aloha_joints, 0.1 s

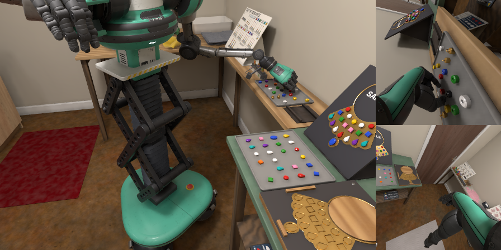R joints 63 114 -31 127 105 -73 24, 342 -377 1241, 0 0 -100, 100 0 0, 96, tips 15 -12 123, 21 106 124, 4 106 125, -13 107 122, -28 104 102. L joints -20 18 32 102 43 -37 -74, 387 534 820, 33 58 -74, -89 46 -4, 14, tips 15 -26 124, 15 -66 126, 6 -43 74, -10 -40 66, -22 -40 58. Torso joints 332. Base. Camera 780 -553 1334, -59 59 -55, 73 69 -4
[-0.348, 0.323, 0.553, 1.778, 0.749, -0.647, -1.294, 0.14, 0.015, -0.026, 0.124, 0.015, -0.066, 0.126, 0.006, -0.043, 0.074, -0.010, -0.040, 0.066, -0.022, -0.040, 0.058, 1.099, 1.993, -0.541, 2.222, 1.833, -1.267, 0.415, 1.00, 0.015, -0.012, 0.123, 0.021, 0.106, 0.124, 0.004, 0.106, 0.125, -0.013, 0.107, 0.122, -0.028, 0.104, 0.102, 0.332, 0.000, 0.000, 0.000]

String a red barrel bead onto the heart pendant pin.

[-0.344, 0.338, 0.566, 1.800, 0.747, -0.701, -1.262, 0.13, 0.015, -0.028, 0.124, 0.015, -0.065, 0.125, 0.006, -0.043, 0.074, -0.010, -0.040, 0.065, -0.021, -0.039, 0.059, 1.098, 1.992, -0.540, 2.222, 1.832, -1.268, 0.416, 1.00, 0.015, -0.012, 0.123, 0.021, 0.106, 0.124, 0.004, 0.106, 0.125, -0.013, 0.107, 0.122, -0.028, 0.104, 0.102, 0.332, 0.000, 0.000, 0.000]
